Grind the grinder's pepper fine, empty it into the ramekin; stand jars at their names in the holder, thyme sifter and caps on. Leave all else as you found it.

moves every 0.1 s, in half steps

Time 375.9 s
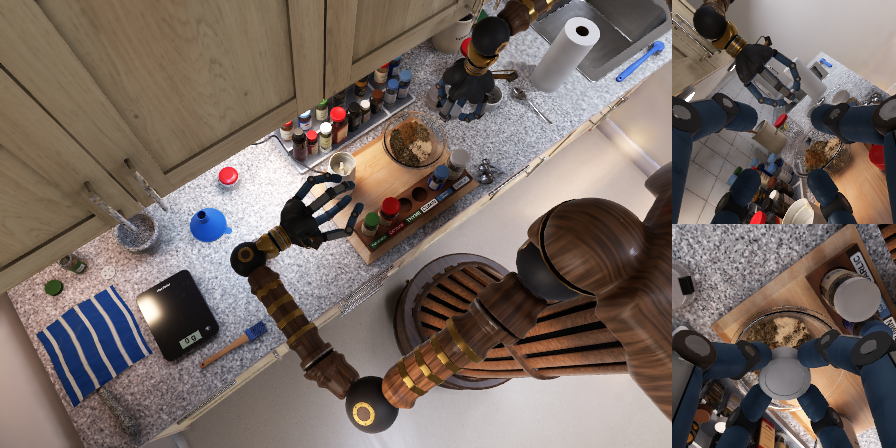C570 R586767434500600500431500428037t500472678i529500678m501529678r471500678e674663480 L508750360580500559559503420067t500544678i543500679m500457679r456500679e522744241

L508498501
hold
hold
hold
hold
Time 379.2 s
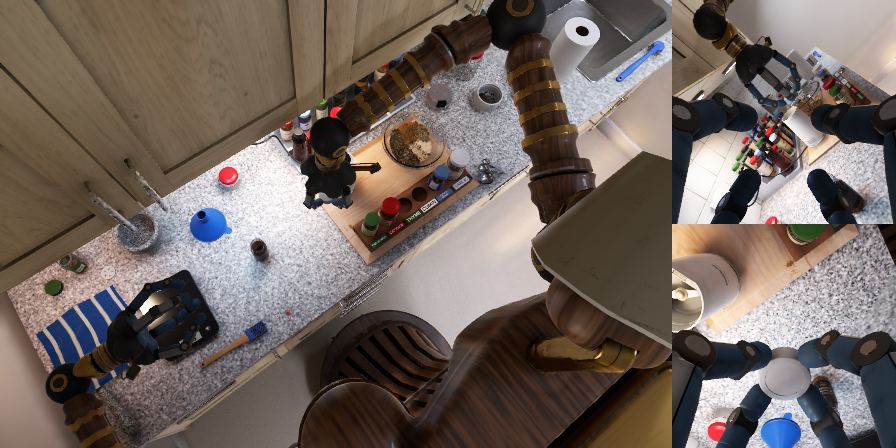C570 R497768368500600500432500427037t500472678i529501678m500529678r471500678e586664414 L419751293580500560560503420067t500544678i543500679m500457679r456500679e434744174

Rt501515492
Rt501515492
Rt502515492
Rt502515492
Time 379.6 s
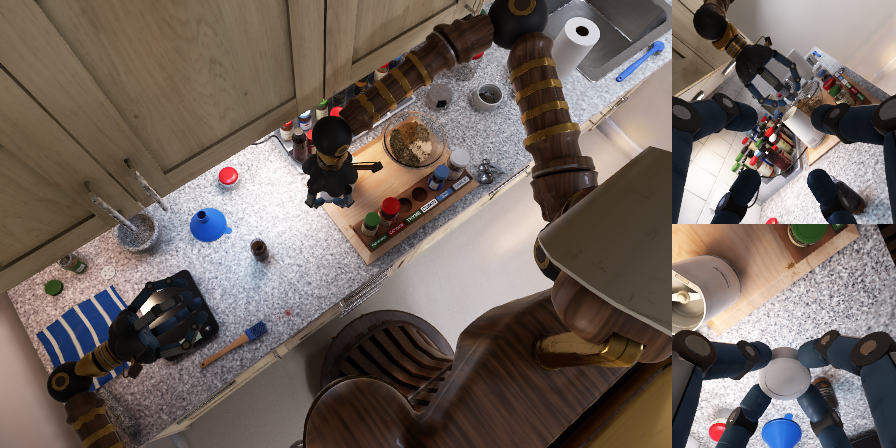C570 R498768369500600500431500427037t500472678i529500678m500529678r471500678e585664414 L420750294580500560560503420067t500544678i543500679m500457679r456500679e434744174

Rt502515492i483500492
Rt502515492
Rt502515492
Rt502515492
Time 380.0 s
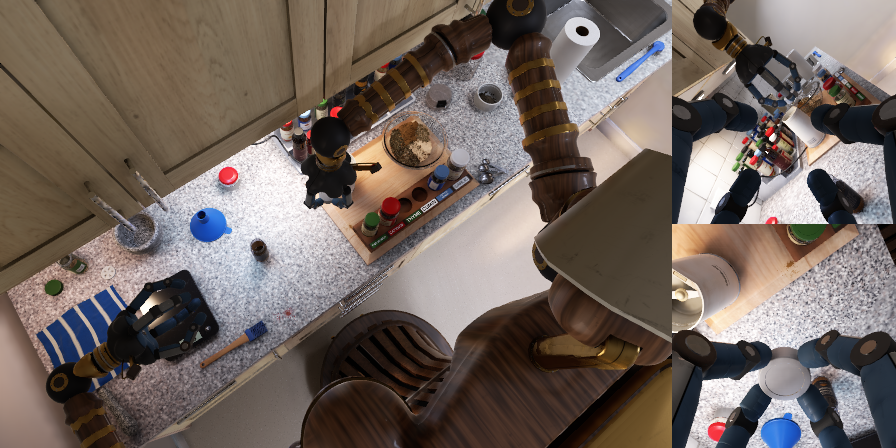C570 R497768368500600500432500427037t500472678i529501678m500529678r471500678e585664414 L420750293580500560560503420067t500544678i543500679m500457679r456500679e434744174

Rt502515492
Rt502515492
Rt502515492
Rt502515492
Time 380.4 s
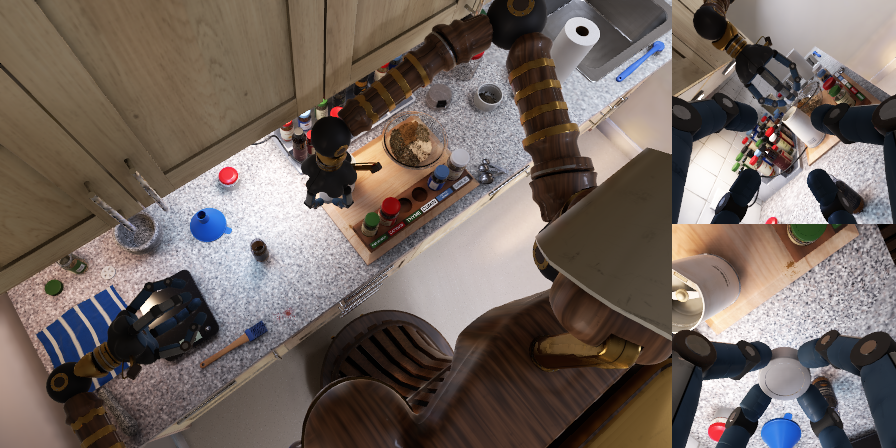C570 R497768368500600500432500427037t500472678i529501678m500529678r471500678e585664414 L420750293580500560560503420067t500544678i543500679m500457679r456500679e434744174

Rt502515492
R501500498t502515492
R493504495499500502500t502515492
R483510488500500504500t502515492r516501493
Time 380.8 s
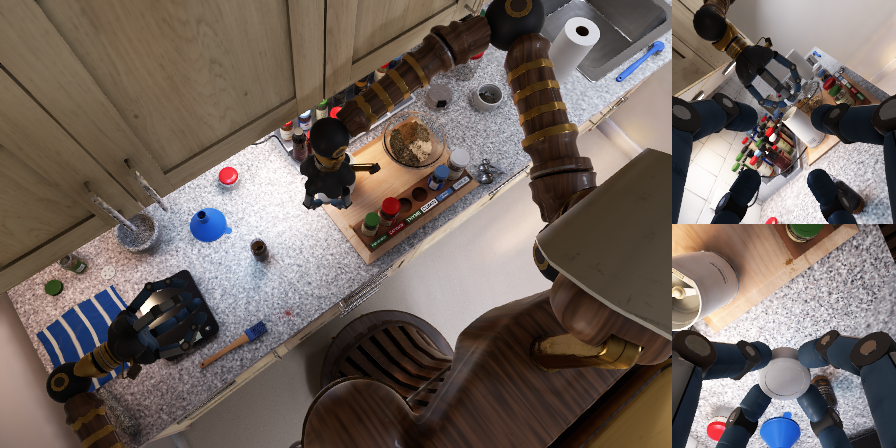C570 R496768368499600500431499427037t500472678i529501678m500529678r471500678e585664414 L420750293580500560560503420067t500544678i543500679m500457679r456500679e434744174

R466518479501500509500t502515492
R449524472500500511500t502515492e455526494
R438530467501500513500t502515492e447534492
R433534463500500515500t502515492e444536489
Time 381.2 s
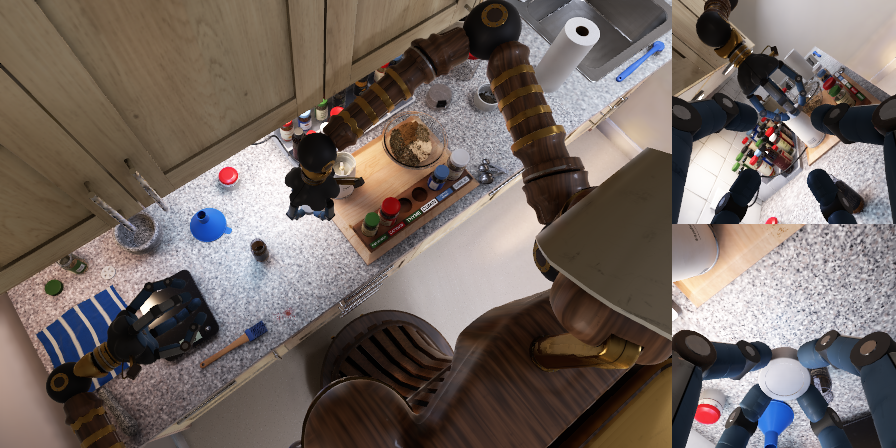C570 R483774361491600500432494427037t500472678i529501678m500529678r471500678e576670413 L420750293580500560560503420067t500544678i543500679m500457679r456500679e434744174

R433534463500500515500t502515492
R431534462499500517500t502515492
R431534462499500517500t502515492
R431536462499500517500t502515492i483499492e449540483
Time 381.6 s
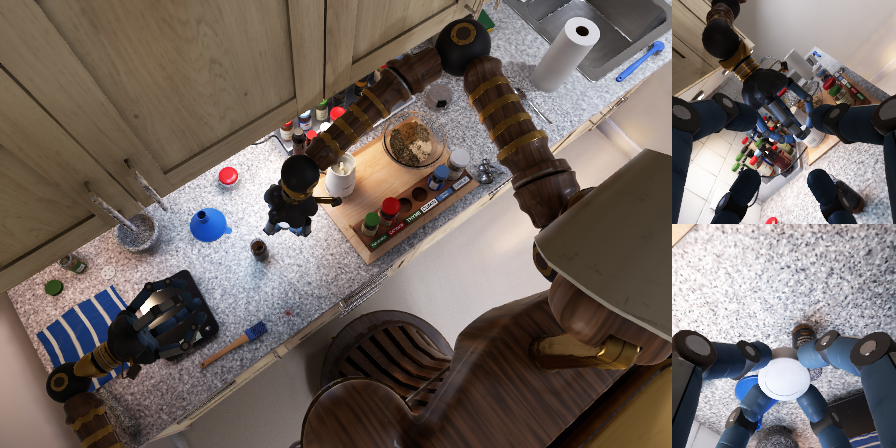C570 R467783353481598499433486427037t500472678i529501678m500529678r471500678e564679410 L420750293580500560560503420067t500544678i543500679m500457679r456500679e434744174

R431534464499500517500t502515492r517502492
R433532463500500515500t502515492
R441530466500500515500t502515492
R451524473501500513500t502515493e463532480
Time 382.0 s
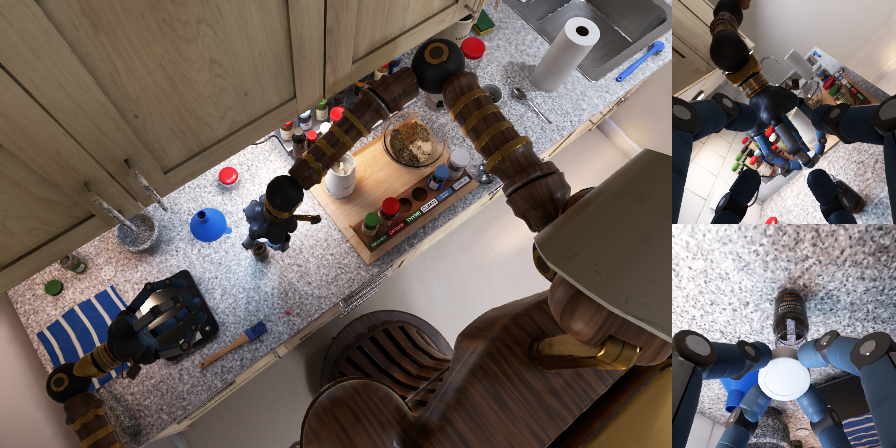C570 R452790346471596499435479427037t500472678i529500678m500529678r471500678e554688405 L420751293580500560560503420067t500544678i543500679m500457679r456500679e434744174

R467516481500500511500t502515493
R481510488t502515492
R493504495t502515492i484499492r515502493
Rt501511495i490500496m500483492r510502496
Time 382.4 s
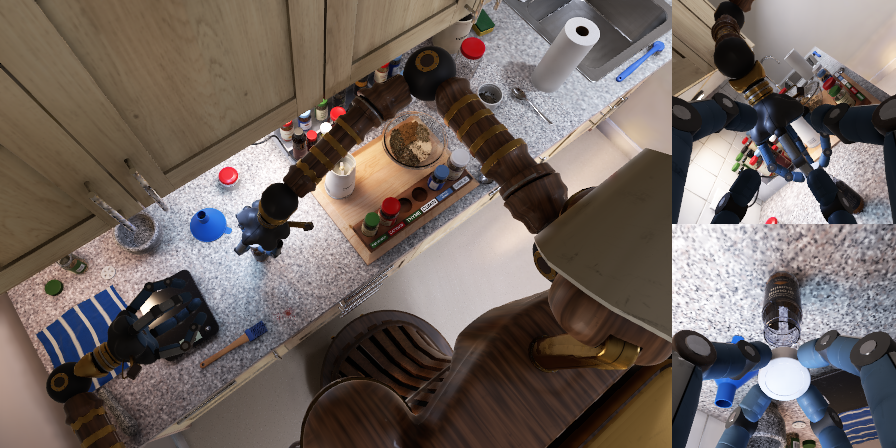C570 R448792344468595499435477427037t500472678i529500678m500529678r471500678e550691403 L420750293580500560560503420067t500544678i543500679m500457679r456500679e434744174

Rt501512495i488500495m500481491r512502495
Rt501513494i486500494m500479489r515501494
Rt501511494i489500495m499482491r511501495
Rt501511495r510501496
R503496499t501511495
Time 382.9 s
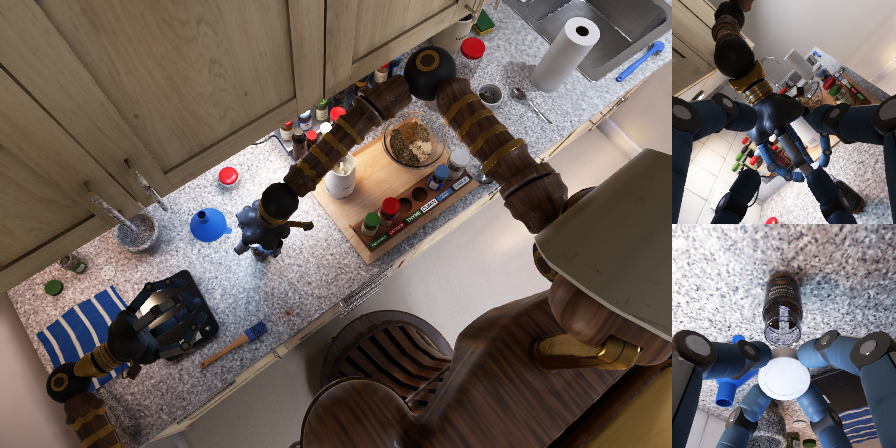C570 R448792344468595499435477427038t500472678i529500678m500529678r471500679e550691403 L420750293580500560560503420067t500544678i543500679m500457679r456500679e434744174

Rt501511495
hold
hold
R509506499
R513516501
